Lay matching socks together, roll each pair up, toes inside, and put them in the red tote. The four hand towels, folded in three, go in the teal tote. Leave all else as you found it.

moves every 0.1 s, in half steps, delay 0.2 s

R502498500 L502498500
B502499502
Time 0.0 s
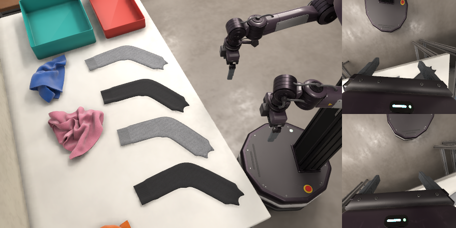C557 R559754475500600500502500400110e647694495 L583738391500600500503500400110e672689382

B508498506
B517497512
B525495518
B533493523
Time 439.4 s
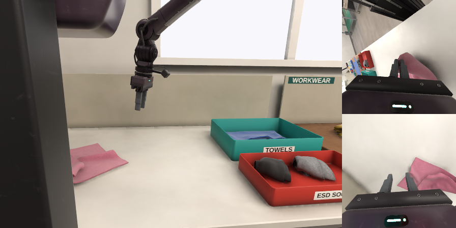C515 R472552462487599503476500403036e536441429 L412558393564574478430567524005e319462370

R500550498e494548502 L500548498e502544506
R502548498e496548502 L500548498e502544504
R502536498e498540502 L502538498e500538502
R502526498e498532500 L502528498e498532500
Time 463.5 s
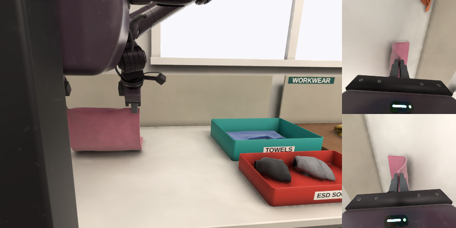C515 R471549437493582557509558419004e525447431 L412549430494582557491442581004e364446418

R505550433478500498500 L507550431476500498500
R505550433476500498500e520548495 L507548433476500498500
R505548435474500498500e537556491 L505548435476500498500e478548496
R506544439476500498500e539560485 L508546439476500498500
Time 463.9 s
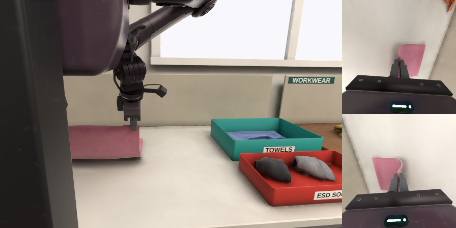C515 R472562421495591541511541410004e524459434 L413562414496591541490459590004e366457421

R504536450480500499500e539550483 L504536452480500497500
R503526464486500499500e525532490 L503526464484500497500
R501512480492500499500 L503512480
hold
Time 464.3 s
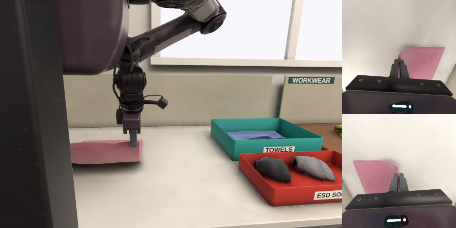C515 R474570411496596528511528405004e529468432 L415569404497596528489472595004e364464420

L500500496498500500500
hold
L500498498
hold
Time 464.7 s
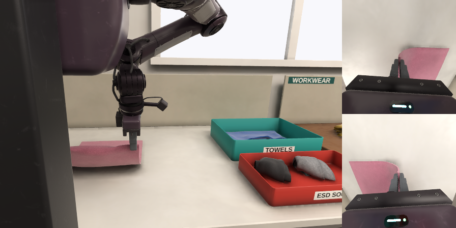C515 R474570410497597526511526404004e530470431 L415571403498597526489474596004e363466420

hold
R499496508492500499500 L499496508494500500500
R499494520484500499500 L498494522486500499500
R497494536478500498500 L497494536476500498500
R495496544472500498500 L497494546472502498500
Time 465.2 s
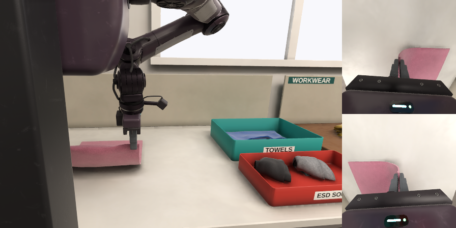C515 R474570411498597522511522403004e531469431 L415570404497597523489477597004e361465419

R496496548470500496500 L496494552470502496500
R496498550470500496500 L496498550470500496500
R494506551470500498500 L496506550470500496500
R494514551470502498500e471500516 L494514551472500496500
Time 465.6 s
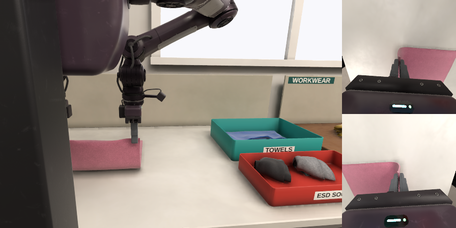C515 R473569421500600502512502401004e537465428 L414569415500600502490498599004e352460415

R496520548472502498500 L496520548472498498500e527512516
R495524546474500498500 L495526546474498498500e540514521
R495530544482500497500 L495530544482500497500e537522517
R495534542490500499500 L495534542490500499500e537526517
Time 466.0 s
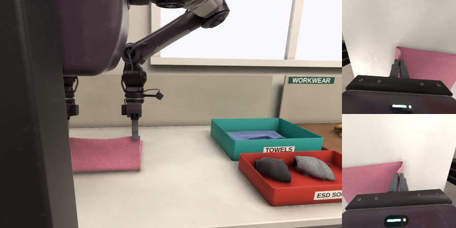C515 R471573433502598480511480403004e532464431 L413573427502598480489520597004e354462416

R495538538494500498500 L495538538494500500500
R497540536 L497540536
R498540530 L496542530
R498540524 L496540524
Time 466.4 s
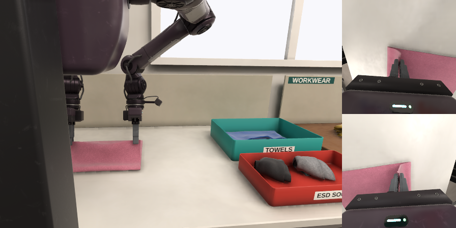C515 R470581443503596471510471405004e522469434 L412581437503596472490528595004e362466419

R497540518502500500500 L497538518502500500500
R499536514504500502500 L499536514504500500500e516538499
R499528508504500502500 L499528510e510534495
R498518504 L498518504502500500500
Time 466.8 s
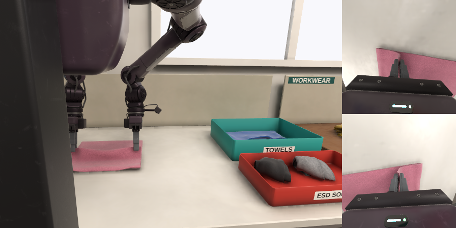C515 R470591449503596472510472405004e515475435 L411590442503596473490527596004e368473421

R500508500 L500508500
hold
hold
hold
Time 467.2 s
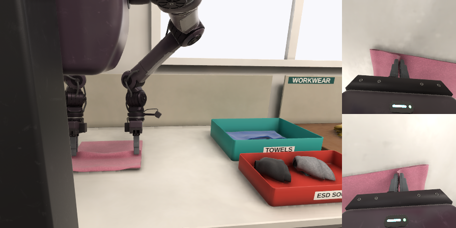C515 R469594450502596474511474404004e514478435 L411594444503597474490526596004e369478420

R500498498502500500526 L498498498500500500526
hold
hold
hold
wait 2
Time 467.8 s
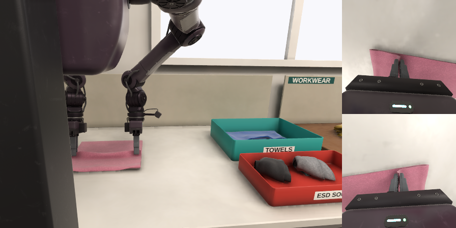C515 R469594450502597475511475404009e514478435 L411594444503597474490526596008e369478420

hold
hold
R500490500500500500506 L500490498502500502506
R500480502502500500500 L500480502504500502500
R499470512506500500500 L499472512506500500500
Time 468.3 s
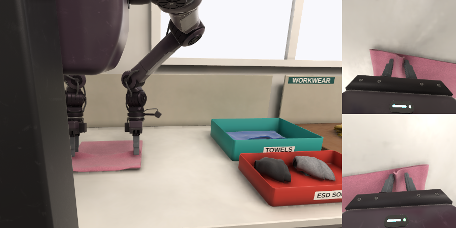C515 R469594450502597474511474404030e514478435 L411594444503597474490526596030e369478420

R498464524508500499500 L498466524508500501500
R497462540510500499500 L495464538512500501500
R496466554514500501500 L492466553514500501500
R494468575518500503500 L489468573516500503500
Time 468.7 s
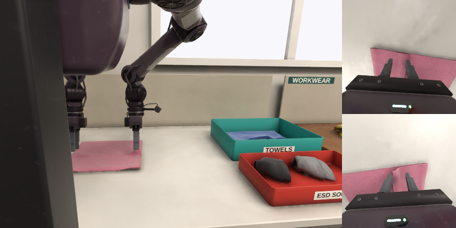C515 R469588453502598478511478403036e516474435 L410588447502598478489522597036e367474420

R494474587518500501500 L488474587518500503500
R494488587514500501500e458494505 L488486587516500501500
R494504577512500501500 L490502579512500501500
R495516571510500501500 L491516573510500501500
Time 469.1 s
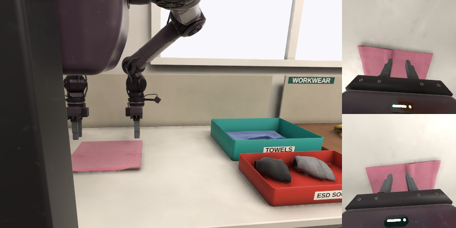C515 R468582472501600491511491401036e511470436 L408581465500600492489508599036e370470422

R497526564508500501500 L493526567508500501500
R498528550508500501500 L494528553508500501500
R498524532506500500500e455544491 L497524534
R499514514 L497512514504500500500e534536495
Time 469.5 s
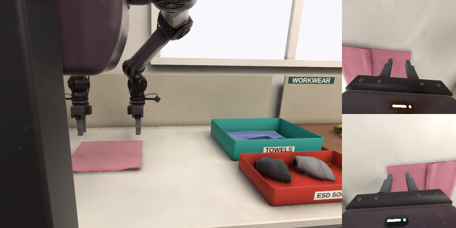C515 R467585486500600497511497401036e503474436 L406585480500600497489503599036e379475423

hold
hold
hold
hold
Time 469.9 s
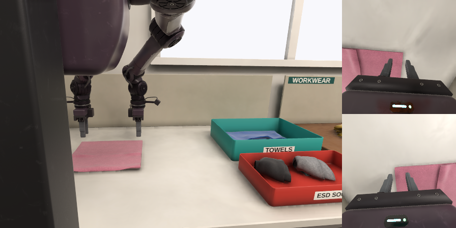C515 R466589491500600499511499401036e498479435 L405589485500600500489500599036e384481422

hold
hold
R502496494 L497496492
hold
hold
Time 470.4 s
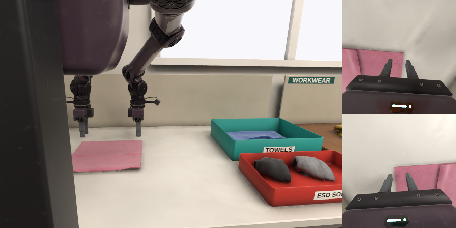C515 R466589491500600499511499401036e498479435 L405589485500600500489500599036e384481422

hold
R502508498 L500508494
R502518498 L500518494
R502524496502500502500 L500526494
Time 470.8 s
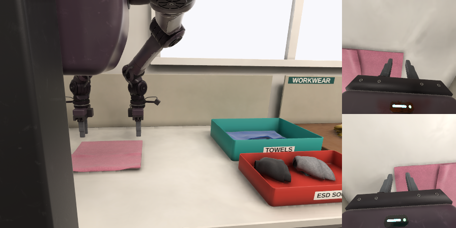C515 R466589491500600499511499401036e499479436 L405588485500600500489500599036e384480422

R502526498 L500530494
R502524496 L500526494500500500500
R500518494 L500516494
R500508496 L498508494
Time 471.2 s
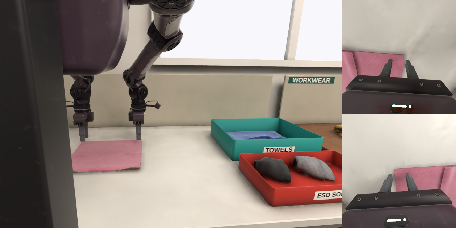C515 R466594492500600500511500401036e496483434 L405594485500600500489500599036e388485421

R502504496 L498502494
L497500492
hold
hold
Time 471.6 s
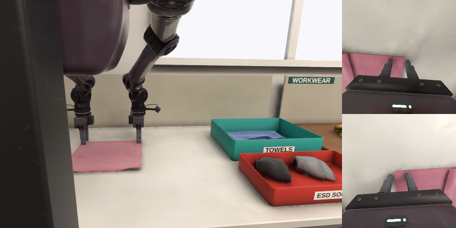C515 R466597492500600500511500401036e494486433 L405597485500600500489500599036e392489420

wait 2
R500500494
R502502494 L499500492
R502502494
hold
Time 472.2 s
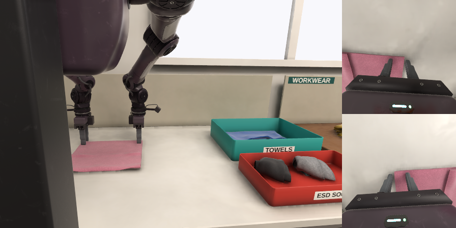C515 R466598492500600500511500401036e494486433 L405597485500600500489500599036e392489420

hold
R502502494 L497500492
R502504494
hold
hold
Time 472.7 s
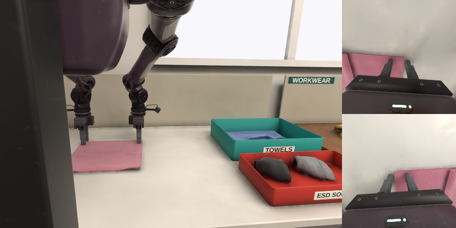C515 R466598492500600500511500401036e493487433 L405598485500600500489500599036e393489420

R502504494500500500497 L500502494500500500497
R502502494
hold
hold
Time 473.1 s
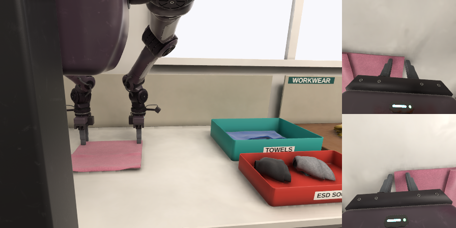C515 R466598492500600500511500401036e493487433 L405598485500600500489500599036e393490420

R502502496502500500497 L498500494500500500497
hold
R502504496502500500497 L498500494502500500497
hold
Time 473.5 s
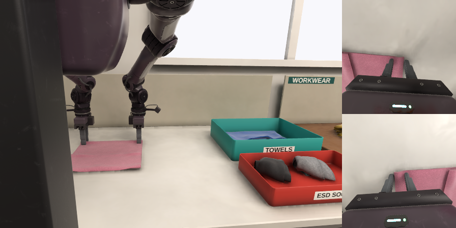C515 R466598491500600500511500401031e493487433 L405598485500600499489501599030e394490419

R502502496500500500497 L498502496502500500497
hold
R502502498502500500497 L498502496500500500497
hold
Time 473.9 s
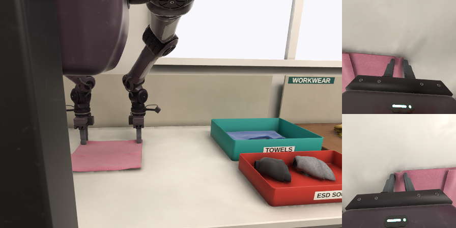C515 R466598491500600500511500401025e493487433 L405598485500600500489500599025e393490420

R502504496500502500497 L498500494502500500497
hold
R502504496500500500497 L498502494502500500497
hold
